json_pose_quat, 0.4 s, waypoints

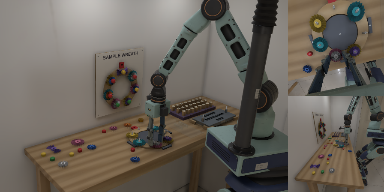R 301 289 820, 0 0 -100, 36 -93 0, 48. Base. Camera -856 788 1490, 88 -33 -35, -33 -94 5
{"arm": {"position": [0.301, 0.289, 0.820], "rotation": [0.002, 0.983, 0.181, -0.002], "gripper": 0.048}, "base": [0.000, 0.000, 0.000]}

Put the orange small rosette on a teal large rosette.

{"arm": {"position": [0.306, 0.290, 0.840], "rotation": [0.001, 0.983, 0.181, -0.002]}}
